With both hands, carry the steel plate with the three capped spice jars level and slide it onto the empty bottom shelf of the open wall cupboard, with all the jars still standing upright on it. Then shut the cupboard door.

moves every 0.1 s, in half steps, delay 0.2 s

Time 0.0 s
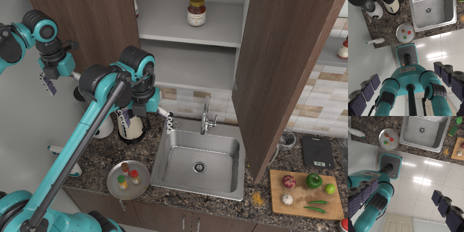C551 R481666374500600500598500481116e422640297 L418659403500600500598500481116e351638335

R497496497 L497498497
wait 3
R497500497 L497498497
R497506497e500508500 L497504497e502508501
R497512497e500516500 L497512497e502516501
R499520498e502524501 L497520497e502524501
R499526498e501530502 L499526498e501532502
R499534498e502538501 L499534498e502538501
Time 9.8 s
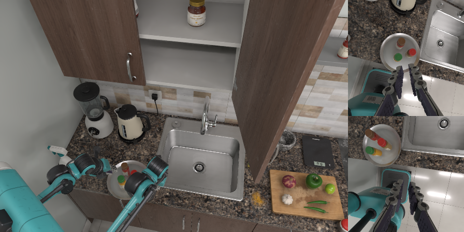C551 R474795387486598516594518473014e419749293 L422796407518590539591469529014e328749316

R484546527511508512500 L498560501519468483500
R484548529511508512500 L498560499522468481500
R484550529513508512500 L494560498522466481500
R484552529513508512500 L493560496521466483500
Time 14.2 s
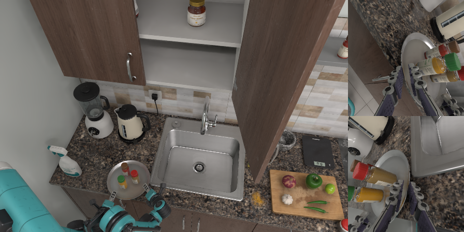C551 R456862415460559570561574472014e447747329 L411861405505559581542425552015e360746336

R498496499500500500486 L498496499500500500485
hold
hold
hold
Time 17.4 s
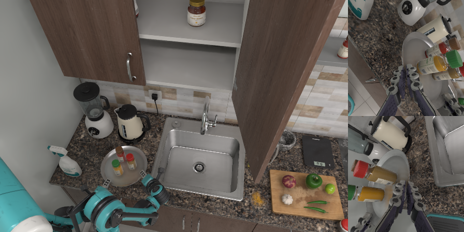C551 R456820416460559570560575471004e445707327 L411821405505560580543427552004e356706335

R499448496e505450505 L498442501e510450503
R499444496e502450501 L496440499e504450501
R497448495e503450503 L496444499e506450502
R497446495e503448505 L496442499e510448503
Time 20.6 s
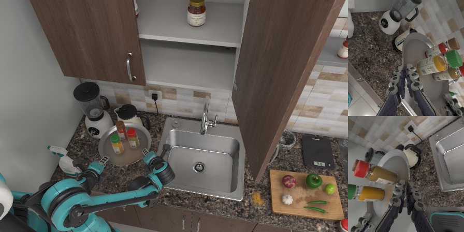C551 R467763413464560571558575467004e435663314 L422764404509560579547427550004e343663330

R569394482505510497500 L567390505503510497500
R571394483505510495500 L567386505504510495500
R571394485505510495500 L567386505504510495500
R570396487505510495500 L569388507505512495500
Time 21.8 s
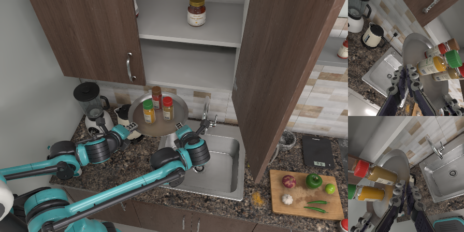C551 R506712410481558579549576456004e424664309 L460712412526559577557426537004e341663330

R569462563505510495500 L572458583504510495500
R562480574504508495500 L565476591504510495500
R555494578504508495500 L559490594504508495500
R546504578502506494500 L549500591504506495500
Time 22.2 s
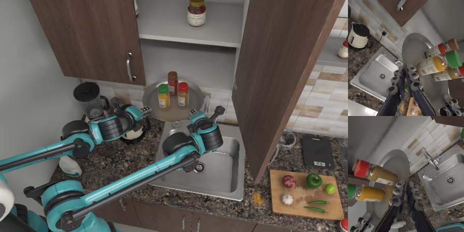C551 R520703419487557581545576453005e433663314 L474703425532558575559426532004e353663334

R539508576502504494500 L542504587504504495500
R534510572502504494500 L535506581502504494500
R528512568 L532508578501504496500
R523512565504502495500 L527506572
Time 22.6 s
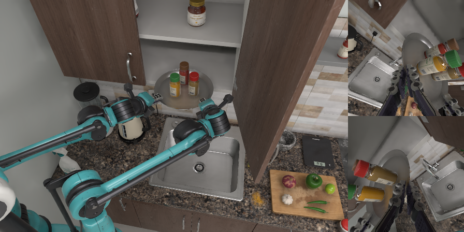C551 R529705434492557582543576451004e444663320 L483705441536558573560426528004e365665341

R519510564504502495500 L521504571503502497500
R513506562 L518502568
R510504561502500494500 L514500566502502494500
R508502560 L510498565
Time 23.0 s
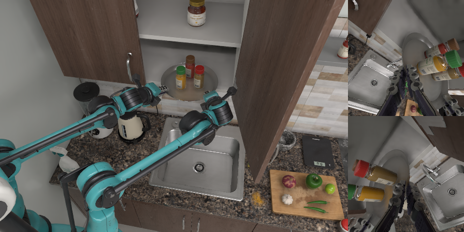C551 R534707446494557582541576450004e451665327 L489707455538557572562426526004e373668348

R507502562501498496500 L510498565
R507500564501498496500 L509496565
R507498562 L510496565
R507498562 L509496565
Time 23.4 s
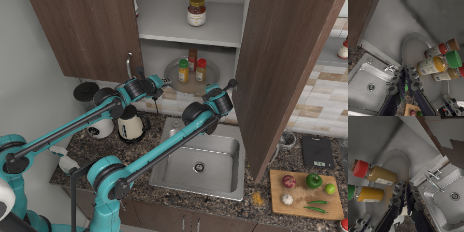C551 R537708457496557582540576449004e457667333 L491708467540557572562425525004e379672355

R507498562 L509496565499498496500
R505498562 L509496563
R506498560 L508496560
R505498549 L506496552
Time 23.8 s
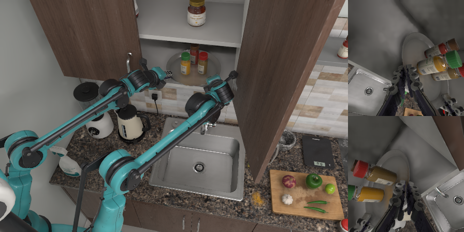C551 R539708468496557582540576449004e463671340 L494708478540557572562425525004e385677362

R502498538 L505496541
R498498522 L502496523
hold
hold
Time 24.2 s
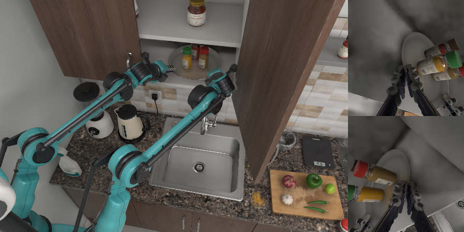C551 R541708477496557582540576449004e467675347 L495708487541557572562425524004e389683369

hold
R497496497500500500500 L495492496500500500500
hold
hold
hold
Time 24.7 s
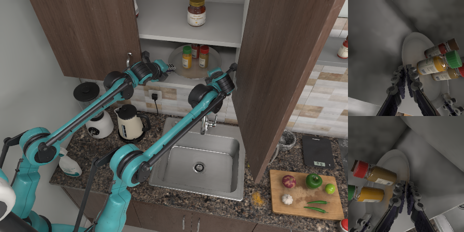C551 R541708478496557582540576449004e468676348 L495708488540557572562425524004e390684370

hold
R497494497500500500500 L495490495500500500500
hold
hold
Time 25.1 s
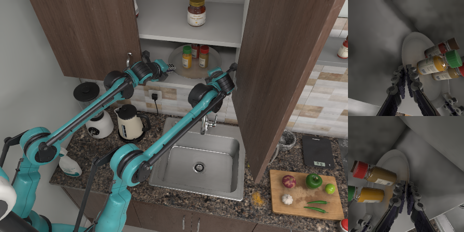C551 R541708478496557582539576448004e468676348 L495707488540557572563426524004e390684370

hold
hold
R495496496503500497510 L497498497501500498510
R495496496503500497507 L497498497501500498507
hold
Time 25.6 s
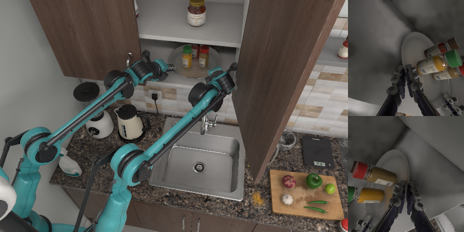C551 R541708478496558581538576448004e468676349 L495707488540557571563426524004e391684370

R497496497
R498494491501496496500 L495496495499498496500
R498486477502494494500 L489490487498496493500
R498474449502494494500 L479482471
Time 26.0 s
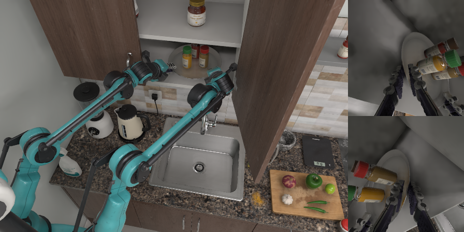C551 R540708478497557582539576449013e467676348 L495707488540557572563426524013e390684370

R497462416 L467474455
R496458389 L457472446
R496460374502498499500 L451478445
R497466370503498497500 L452484449
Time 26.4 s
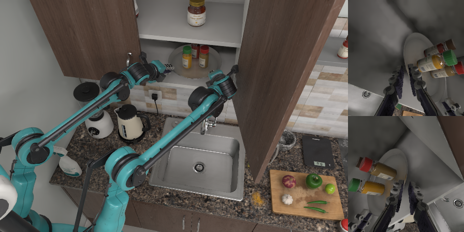C551 R541705471496557582542576450013e465673343 L493705484541557572560424525013e387680366

R499472371503498497500 L455490454
R501474371503496497500 L456492456
R502474370504496495500 L456492456
R500472367505494495500 L456492456
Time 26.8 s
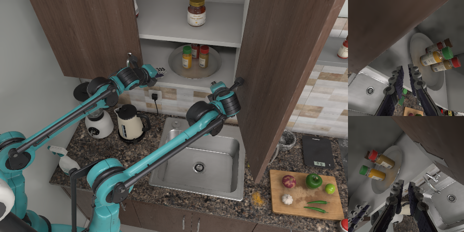C551 R541699446496555583544576452013e457667331 L484703474541556572560424525013e378673359

R501472365506494493500 L456494456
R503472366506494493500 L456494456500498500500
R504474368506494493500 L456494456
R506474369507494491500 L456496458
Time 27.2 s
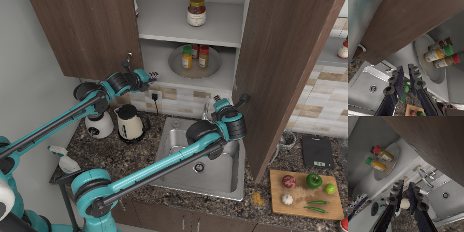C551 R541694423495552585548576456013e449664322 L477702467541556572560424525013e371668352

R508474369509494492500 L456496458
R511474368509492492500 L454496456
R511472368509492492500 L451494453
R514472369509492490500 L450496450
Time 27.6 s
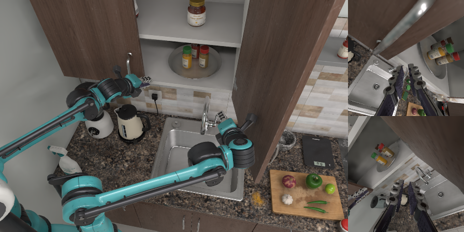C551 R543690400495548587553575461013e443663317 L470702460540556572560424525013e363665345

R516472369510492488500 L446496447
R521470369510492488500 L444496447500500500537
R527468370512492489500 L443494446
R534468373514492487500 L443496446
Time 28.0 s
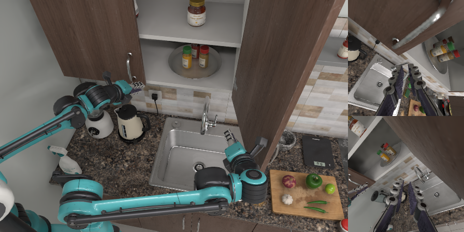C551 R546686378494544590559574468013e442663315 L461701451540556572560424525013e354663337

R543466377514492487500 L446496449
R554464384515490485500 L456496458
R566460398517490484500 L470496473
R583456420520490481500 L485498485
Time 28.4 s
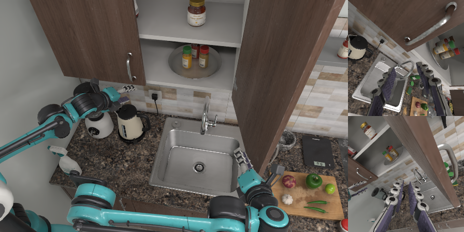C551 R552681356493537593566571477013e449664313 L452701443541556572560424525050e345663329

R600452449523490479500
R604448486523490479500
R594444527519490483500
R574444563516492486500
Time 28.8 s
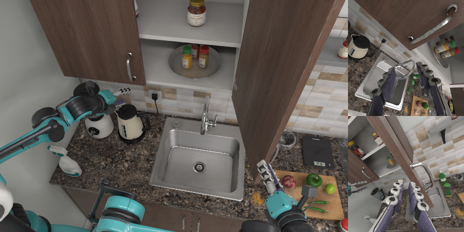C551 R567673343490527596575565489013e467669307 L450701440540556572560424525050e341663326

R547446590513496491500
R523454596508498494500
R508464581
R501476556
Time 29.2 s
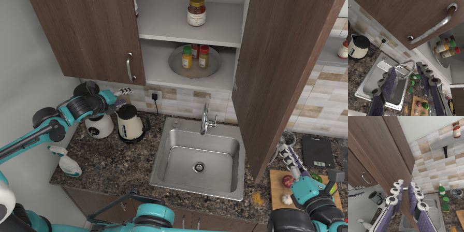C551 R579666351487520597580560498013e485679306 L450701440540556572560424525050e341663326

R499486527
hold
hold
hold
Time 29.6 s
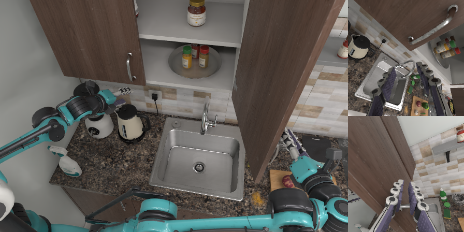C551 R581661363487519597581559499013e488681310 L450701440540556572560424526050e341663326

hold
hold
hold
R495496496 L495496496
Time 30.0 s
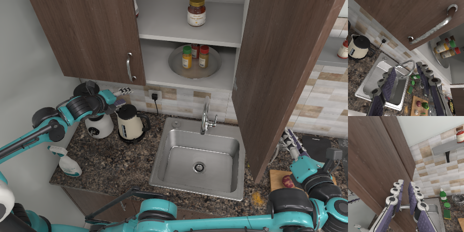C551 R581661363487519597581559499013e488681310 L450701440540556572560424526050e341663326

hold
L492496498
L494496498
hold
hold
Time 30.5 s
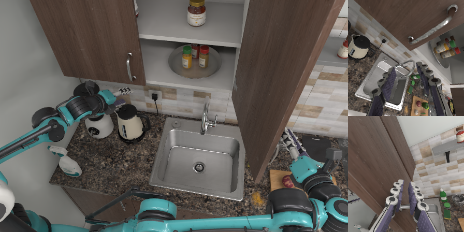C551 R581661363488519597581559499013e488680310 L449701440540556572560424526050e341663326

R484496498
R472496496
R458494494
R450494492496498499500
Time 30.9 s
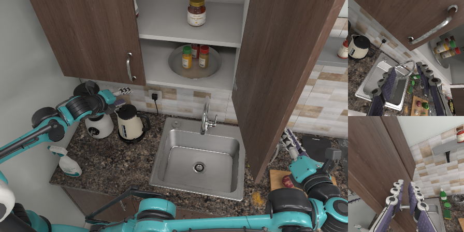C551 R580661363487519597581559499013e487680310 L450701440540556572560424526050e341663326

R442494492494494498500
R433496493492492498500
R420496496490492497500
R407494498490492497500
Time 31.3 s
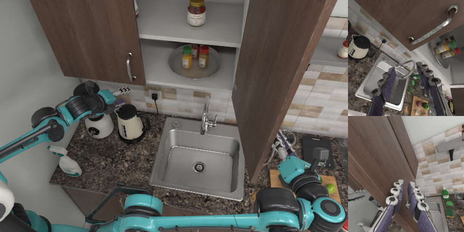C551 R571661363486521597581559499013e479674310 L449701440540556572560424526050e341663326

R389494504488490497500
R376492511488488497500
R370494519487488496500
R370494527488490497500
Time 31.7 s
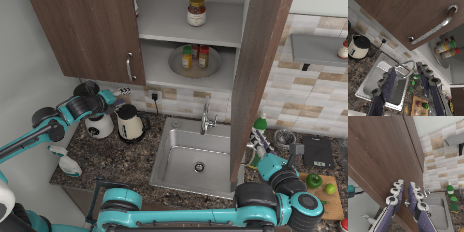C551 R555661363482527595582557500013e466668312 L449701440540556572560424526050e341663326

R373496537488490497500
R375496543490490497500
R379496553490492497500
R383496560492494498500
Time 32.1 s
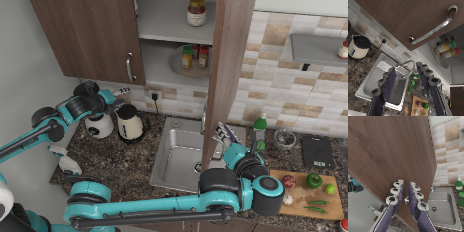C551 R533660369477534591583556500013e447664314 L449701440540556572560424526050e341663326

R387494568492494498500
R392494573494494498500
R398496579494494498500
R403496585494494498500
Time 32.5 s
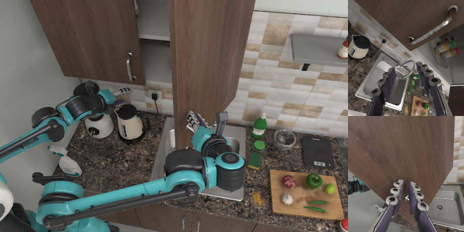C551 R514660380474539589584554501013e430663314 L449701440540556572560424526050e341663326

R409494593494496498500
R416494599494496498500
R423494603494496498500
R430494607495498496500
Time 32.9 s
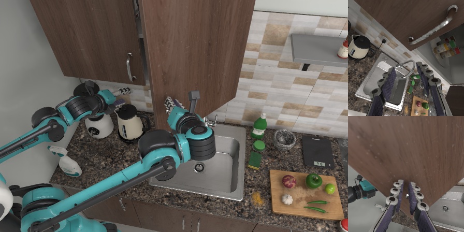C551 R497660396472543586584554501013e420664310 L449701440540556572560424526050e341663326

R439494612495498496500
R447494614497498497500
R456494610496498499500
R465494607496498499500
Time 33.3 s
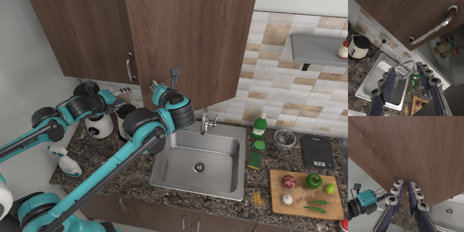C551 R486660415471547584585552500013e421664306 L449701440540556572560424526050e341663326

R475494597
R481494588499500498500
R486494577499500498500
R488494570
